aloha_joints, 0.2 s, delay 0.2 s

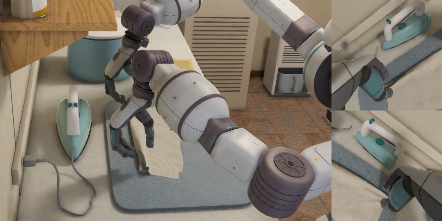R joints -12 136 43 95 109 -64 38, 777 -283 76, -38 0 -92, 92 0 -38, 35, tips 21 31 153, 30 86 155, 5 86 155. L joints 127 31 -76 93 79 -97 58, 778 48 81, -38 0 -92, -92 2 38, 34, tips 21 -31 153, 30 -85 154, 6 -85 155. Torso joints 289. Camera 938 1306 851, -16 -87 -46, -99 15 6
[2.219, 0.545, -1.319, 1.621, 1.385, -1.699, 1.017, 0.29, 0.021, -0.031, 0.153, 0.030, -0.085, 0.154, 0.006, -0.085, 0.155, -0.206, 2.378, 0.759, 1.655, 1.911, -1.113, 0.670, 0.29, 0.021, 0.031, 0.153, 0.030, 0.086, 0.155, 0.005, 0.086, 0.155, 0.289]

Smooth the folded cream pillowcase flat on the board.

[2.247, 0.595, -1.322, 1.901, 1.212, -1.621, 1.182, 0.29, 0.021, -0.031, 0.153, 0.030, -0.085, 0.154, 0.006, -0.085, 0.155, -0.030, 2.273, 0.696, 1.943, 1.619, -0.961, 0.949, 0.29, 0.021, 0.031, 0.153, 0.030, 0.085, 0.155, 0.006, 0.086, 0.155, 0.290]
